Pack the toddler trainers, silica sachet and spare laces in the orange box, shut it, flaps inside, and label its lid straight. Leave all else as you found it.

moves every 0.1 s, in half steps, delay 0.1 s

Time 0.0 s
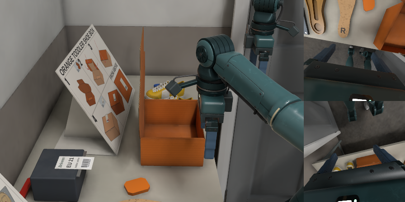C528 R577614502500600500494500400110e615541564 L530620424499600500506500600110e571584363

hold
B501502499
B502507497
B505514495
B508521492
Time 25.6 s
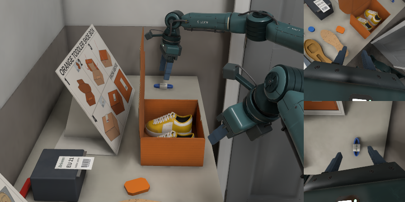C528 R513650578485599498484500599079e589590546 L536608412466579552583500555046e565590313

R500500500e494484496
Re492476492
hold
Re494484494
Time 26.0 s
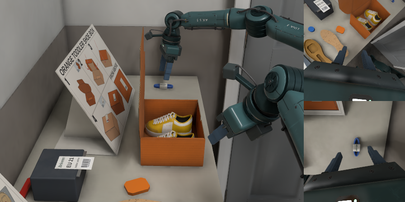C528 R513650578485599498484500599079e588586545 L536608412466579552583500555046e565590313

R500502500e491480489
Re491484489
hold
hold
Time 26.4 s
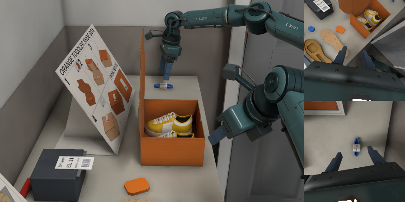C528 R513650578485599498484500599079e586582543 L536608412466579552583500555046e565590313

hold
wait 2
B501497502
B503492505
B506487509
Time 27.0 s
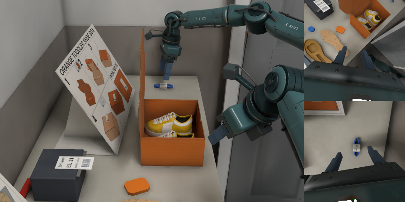C528 R513650578485599498484500599079e586582543 L536608412466579552583500555046e565591314

B509481513
B511476517
B513472520
B515470522
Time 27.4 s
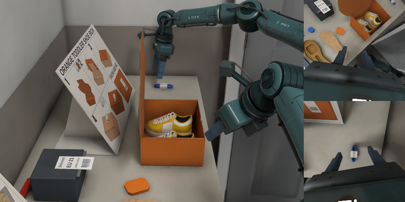C528 R505650582485599497480500598079e579582549 L534608416464579550581500558046e567591319

B516467524
B517465526
B517464526
B517465525
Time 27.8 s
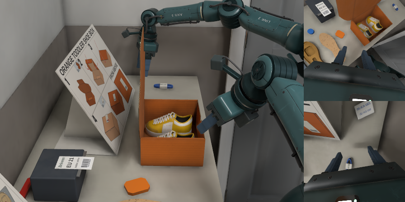C528 R490650587485599496473500596079e566582560 L530608424461579548577500564046e570591329

B517466525
B516468524
B514471521
B512474518
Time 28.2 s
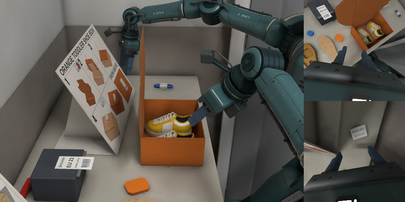C528 R473650591486599495466500594079e551582570 L526608431457579544572500570046e572591340

B510479515
B508484512
B505489508
B502494504
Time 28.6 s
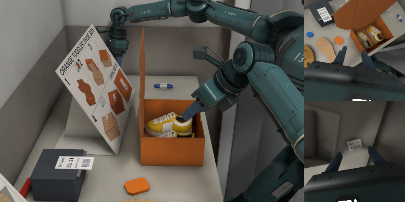C528 R462650593486599494462500592079e541582575 L522608436455579542568500573046e573591347

hold
hold
hold
hold
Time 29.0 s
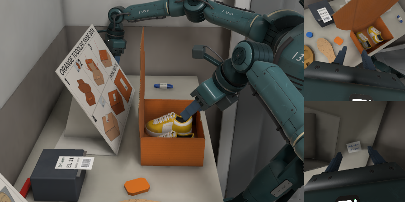C528 R461650593486599494461500592079e540582576 L522608437455579542568500573046e574591348

R500514500
R500528498e500518504
R498544496e502534506
R498554498e498542504
